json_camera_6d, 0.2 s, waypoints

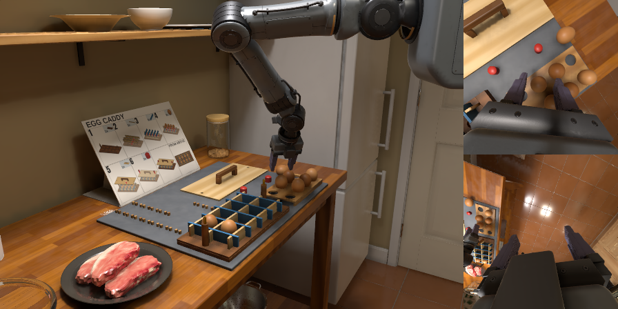R 634 -303 1316, 1 95 30, 100 1 -6, 94. L 167 38 1385, -9 72 69, 98 -6 19, 54. Base. Camera 559, -1 -95 -30
{"right": {"position": [0.634, -0.303, 1.316], "rotation": [0.061, -0.303, 0.951, 0.998, 0.010, -0.061], "gripper": 0.094}, "left": {"position": [0.167, 0.038, 1.385], "rotation": [-0.181, -0.696, 0.695, 0.979, -0.063, 0.192], "gripper": 0.054}, "base": [0.000, 0.000, 0.000]}

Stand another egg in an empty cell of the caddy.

{"right": {"position": [0.634, -0.303, 1.316], "rotation": [0.061, -0.303, 0.951, 0.998, 0.010, -0.060], "gripper": 0.094}, "left": {"position": [0.167, 0.043, 1.385], "rotation": [-0.182, -0.696, 0.695, 0.979, -0.063, 0.192], "gripper": 0.054}, "base": [0.000, 0.000, 0.000]}
